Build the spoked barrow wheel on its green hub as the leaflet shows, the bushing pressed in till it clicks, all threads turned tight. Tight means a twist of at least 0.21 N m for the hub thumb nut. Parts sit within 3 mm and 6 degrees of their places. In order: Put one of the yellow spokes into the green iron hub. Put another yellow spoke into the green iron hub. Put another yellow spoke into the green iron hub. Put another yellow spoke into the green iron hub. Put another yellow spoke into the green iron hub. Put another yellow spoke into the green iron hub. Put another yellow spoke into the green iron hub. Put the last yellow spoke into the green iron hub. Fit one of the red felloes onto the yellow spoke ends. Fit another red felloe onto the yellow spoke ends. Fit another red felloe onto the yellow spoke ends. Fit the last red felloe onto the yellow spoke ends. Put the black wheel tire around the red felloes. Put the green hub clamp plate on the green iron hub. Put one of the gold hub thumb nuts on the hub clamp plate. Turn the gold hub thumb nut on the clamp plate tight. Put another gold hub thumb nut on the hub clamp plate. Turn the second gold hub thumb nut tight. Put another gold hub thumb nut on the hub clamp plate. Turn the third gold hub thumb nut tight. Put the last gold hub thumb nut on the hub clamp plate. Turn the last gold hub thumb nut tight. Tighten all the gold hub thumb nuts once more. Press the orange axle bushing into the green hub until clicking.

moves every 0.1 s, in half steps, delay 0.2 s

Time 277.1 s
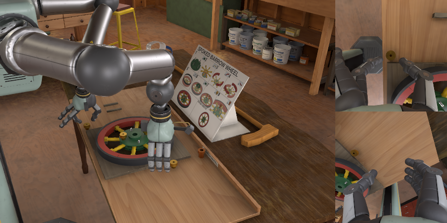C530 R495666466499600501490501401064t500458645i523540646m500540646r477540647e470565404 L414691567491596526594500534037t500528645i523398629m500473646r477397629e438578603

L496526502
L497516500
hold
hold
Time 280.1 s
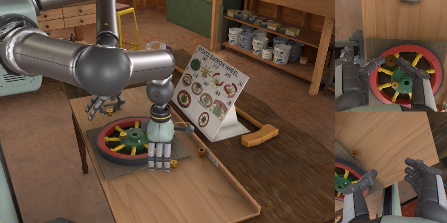C530 R495666466499600501490501401064t500458645i523540646m500540646r477540647e470565404 L448675556489596526593501537021t500520644i523416642m500481646r477419643e441562592

L546532484i500501500
L521528495
L506518499
L497508500i500502501
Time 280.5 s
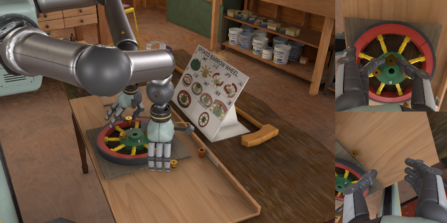C530 R495666466499600501490501401064t500458645i523540646m500540646r477540647e470565404 L462681550489596525592501539021t500520644i523417643m500481646r477422645e443567584

L494504501
L497502500
L499502502
hold
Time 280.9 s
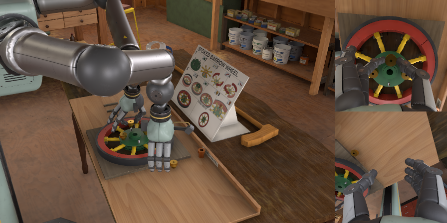C530 R495666466499600501490501401064t500458645i523540646m500540646r477540647e470565404 L463683550489596525592500538021t500520644i523418644m500481646r477422645e444568584

hold
hold
L497500500
L496504502
L496504502
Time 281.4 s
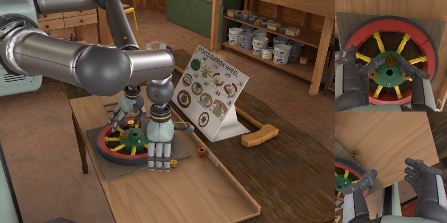C530 R495666466499600501490501401064t500458645i523540646m500540646r477540647e470565404 L463684550490596525592500538021t500520644i523419644m500481646r477422645e444569584

L499502502
L499502502
L496502502
L494500501
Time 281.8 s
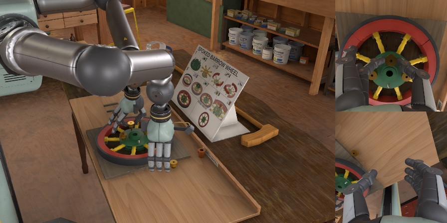C530 R495666466499600501490501401064t500458645i523540646m500540646r477540647e470565404 L463685550489596525592500538021t500520644i523419644m500481646r477422645e444569584

L496498499500498500500
L497498498
L501500498
L502500501
